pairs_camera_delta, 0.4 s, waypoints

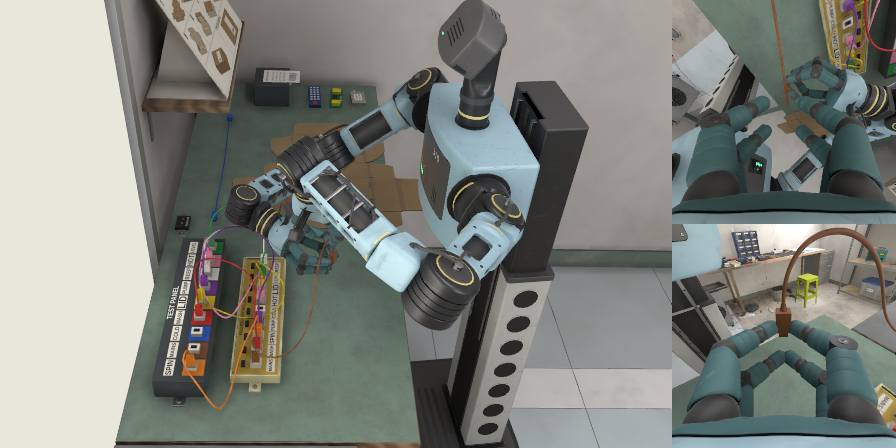R -18 79 1466, 81 54 -21, -54 56 -63, 9, tips 19 -13 130, 19 12 130, -19 6 128, -19 -4 128. L -19 9 1348, 17 49 85, -90 -28 34, 28, tips 18 22 132, 19 -22 131, -19 -22 131, -19 22 131. Base. Camera 1173, 4 -77 -64

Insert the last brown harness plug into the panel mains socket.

R: position x=+0 y=+0 z=-3 rotation rx=-3.3 ry=-0.3 rz=-0.9 grip=-9 thumb thumb_x=+0 thumb_y=+9 thumb_z=-3 index index_x=+0 index_y=-15 index_z=-7 middle middle_x=+0 middle_y=-8 middle_z=-4 ring ring_x=+0 ring_y=+8 ring_z=-4 | L: position x=+3 y=-9 z=+12 rotation rx=+2.6 ry=+3.8 rz=+3.7 grip=+1 thumb thumb_x=+0 thumb_y=+0 thumb_z=+0 index index_x=+0 index_y=-1 index_z=+0 middle middle_x=+0 middle_y=+0 middle_z=+0 ring ring_x=+0 ring_y=+1 ring_z=+0 | base forward=+0 left=+0 turn_left=+0.0
